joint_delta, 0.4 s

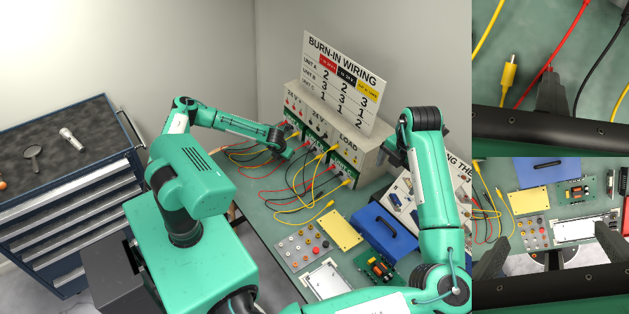R joints 97 21 -69 78 -88 114 -121, 645 -95 1216, 0 0 -100, 0 -100 0, 110. L joints 71 60 -95 97 54 -59 68, 640 404 827, 39 12 -91, 30 -95 0, 0. Torso joints 660. Base. Camera 1 -417 2004, 29 60 -75, 86 -50 -7

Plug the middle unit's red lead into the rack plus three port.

L499504500499503504493519 B500500500
